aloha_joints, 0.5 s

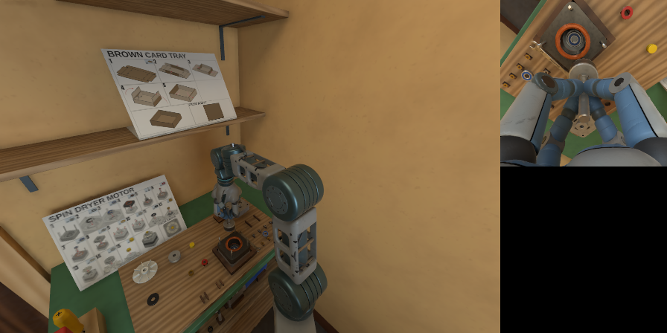R joints 28 -43 4 100 1 75 -6, 542 11 208, 1 0 -100, 94 35 1, 6, tips 0 -12 157, 13 0 157, 0 13 157, -13 0 157. Torso joints 584. Base. Camera 24 129 731, 80 -33 -50, -38 -93 0
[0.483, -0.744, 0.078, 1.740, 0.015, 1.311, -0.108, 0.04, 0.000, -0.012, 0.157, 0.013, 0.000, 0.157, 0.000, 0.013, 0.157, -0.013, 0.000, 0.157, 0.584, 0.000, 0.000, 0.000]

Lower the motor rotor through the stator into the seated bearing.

[0.535, -0.846, -0.051, 1.941, 0.000, 1.247, -0.044, 0.00, 0.000, 0.001, 0.150, -0.008, 0.000, 0.144, 0.000, -0.009, 0.144, 0.009, 0.000, 0.144, 0.584, 0.000, 0.000, 0.000]
